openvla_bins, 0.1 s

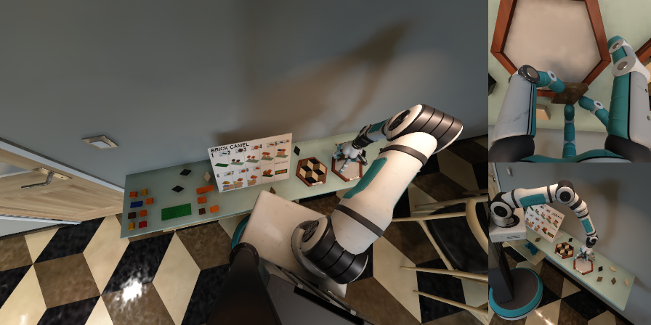R 591 -30 988, 0 42 91, -82 -52 24, 32, tips 0 -26 133, 89 -29 145, 13 19 133, -14 19 133, -89 -29 145. Base. Camera 937, 0 -41 -91

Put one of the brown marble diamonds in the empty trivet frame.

128 130 132 128 128 128 29 128 128 128 128 128 128 128 128 128 128 128 128 128 128 128 128 128 128
